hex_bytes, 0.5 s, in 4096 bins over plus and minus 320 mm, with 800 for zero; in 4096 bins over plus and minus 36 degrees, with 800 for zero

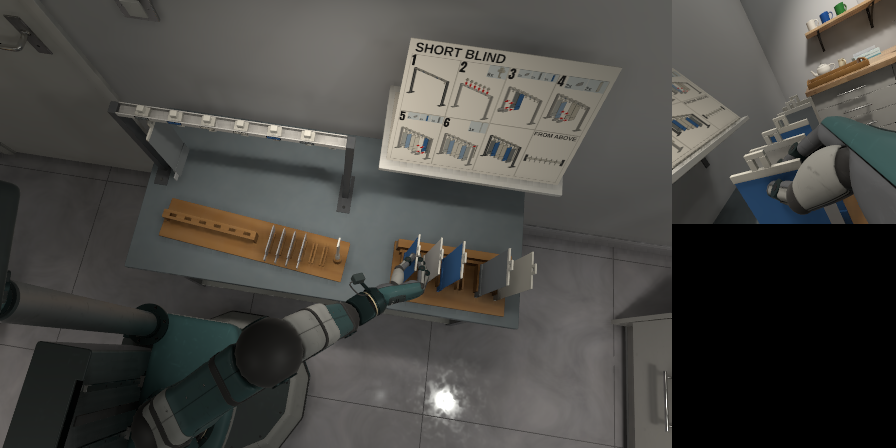R 203 1078 219, 34 36 87, 94 -9 -33, 0, tips 15 42 123, 21 51 125, 5 51 124. Base. Camera 1316, 1 96 27, 100 -1 0

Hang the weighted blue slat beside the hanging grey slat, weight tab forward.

8E07FA78F800800800FFF800800800800800800800800800800800800
